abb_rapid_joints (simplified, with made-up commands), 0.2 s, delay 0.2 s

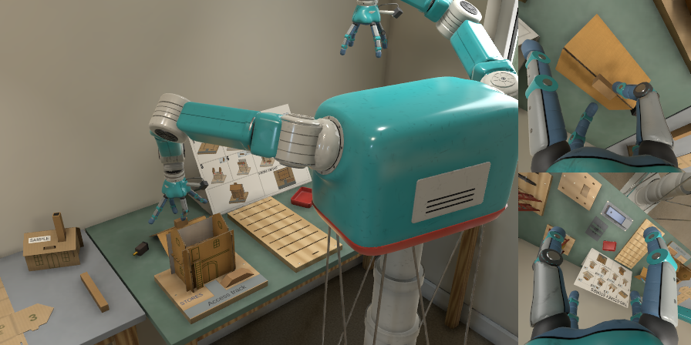R joints 105 46 -57 81 109 -116 -25, 446 -150 539, 0 0 -100, 0 100 0, 126, tips 0 -73 123, 72 0 123, 0 72 123, -72 0 123. L joints 80 59 -119 70 -65 47 -152, 502 446 88, 0 0 -100, -97 -23 0, 34, tips 0 24 123, 93 0 111, 0 -24 123, -93 0 111. Torso joints 536. Base. Camera -816 718 931, 82 -34 -47, -39 -92 -2
T_ROB_R: MoveAbsJ [105.0,45.6,-56.8,81.0,108.8,-116.0,-24.6], v10, fine, tool0;
T_ROB_R: g_MoveTo 126.1;
T_ROB_R: Set_thumb [0.0,-72.6,123.2];
T_ROB_R: Set_index [72.4,0.0,123.3];
T_ROB_R: Set_middle [0.0,72.4,123.3];
T_ROB_R: Set_ring [-72.4,0.0,123.3];
T_ROB_L: MoveAbsJ [79.6,59.5,-118.7,70.2,-64.5,47.1,-151.5], v10, fine, tool0;
T_ROB_L: g_MoveTo 34.0;
T_ROB_L: Set_thumb [0.0,23.7,123.3];
T_ROB_L: Set_index [93.0,0.0,111.4];
T_ROB_L: Set_middle [0.0,-23.7,123.0];
T_ROB_L: Set_ring [-93.1,0.0,111.3];
Set_torso [536.0];
Set_base [0.0,0.0,0.0];

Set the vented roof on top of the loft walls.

T_ROB_R: MoveAbsJ [105.0,45.6,-56.7,81.1,108.9,-116.0,-24.5], v10, fine, tool0;
T_ROB_R: Set_thumb [0.0,-72.5,123.2];
T_ROB_R: Set_middle [0.0,72.3,123.3];
T_ROB_R: Set_ring [-72.3,0.0,123.3];
T_ROB_L: MoveAbsJ [76.6,57.2,-118.0,67.6,-64.6,45.5,-151.9], v60, fine, tool0;
T_ROB_L: g_MoveTo 17.6;
T_ROB_L: Set_thumb [0.0,14.2,123.4];
T_ROB_L: Set_index [96.5,0.0,108.2];
T_ROB_L: Set_middle [0.0,-15.7,123.1];
T_ROB_L: Set_ring [-96.4,0.0,108.1];
Set_base [0.1,0.0,0.0];
